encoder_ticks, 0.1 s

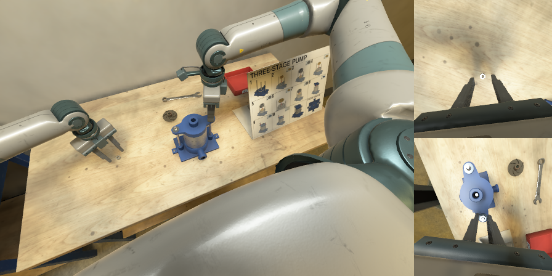R joints 91 51 -102 131 -97 81 -160, 457 -229 179, 0 0 -100, 87 -49 0, 23. L joints 72 37 -95 105 72 -78 94, 557 170 45, 0 0 -100, 40 -91 0, 50. Torso joints 840. Base. Head -28 60. Camera 116 -32 689, 44 -24 -86, -47 -88 0
3088,2625,887,3537,949,2971,224,23,2872,2467,962,3242,2865,1159,3123,50,840,0,0,2048,1732,2727

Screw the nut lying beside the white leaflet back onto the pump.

3083,2624,893,3539,943,2977,359,0,2863,2464,959,3232,2858,1166,3119,30,840,0,0,2048,1732,2726
